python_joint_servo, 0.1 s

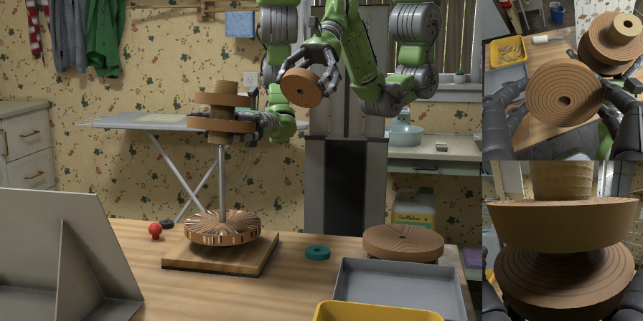R joints -11 -25 48 84 97 38 -32, 642 -219 1157, 94 -34 10, -34 -94 0, 126, tips 18 -99 131, 18 103 128, -18 33 150, -18 -31 150. L joints -34 -6 72 84 124 129 -129, 535 -54 1241, 69 -26 -68, -35 -94 0, 90, tips 19 56 148, 18 -50 147, -18 -51 147, -18 54 147. Torso joints 787. Base. Camera 1856 139 1391, -94 -25 -24, -25 97 -2
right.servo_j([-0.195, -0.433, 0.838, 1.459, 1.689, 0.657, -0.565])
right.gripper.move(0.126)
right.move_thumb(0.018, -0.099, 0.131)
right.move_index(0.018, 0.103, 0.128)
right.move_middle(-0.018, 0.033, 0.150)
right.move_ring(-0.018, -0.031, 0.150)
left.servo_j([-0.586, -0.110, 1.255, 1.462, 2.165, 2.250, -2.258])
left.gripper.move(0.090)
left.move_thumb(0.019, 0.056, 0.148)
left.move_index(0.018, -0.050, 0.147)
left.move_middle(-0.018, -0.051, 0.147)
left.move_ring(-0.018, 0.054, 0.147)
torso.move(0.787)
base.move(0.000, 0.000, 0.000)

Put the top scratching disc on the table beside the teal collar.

right.servo_j([-0.196, -0.434, 0.839, 1.460, 1.689, 0.659, -0.567])
right.move_middle(-0.018, 0.022, 0.149)
right.move_ring(-0.018, -0.020, 0.148)
left.servo_j([-0.496, -0.173, 1.331, 1.385, 2.149, 2.389, -2.391])
left.gripper.move(0.075)
left.move_thumb(0.018, 0.052, 0.148)
left.move_index(0.018, -0.042, 0.147)
left.move_middle(-0.018, -0.041, 0.147)
left.move_ring(-0.018, 0.039, 0.147)
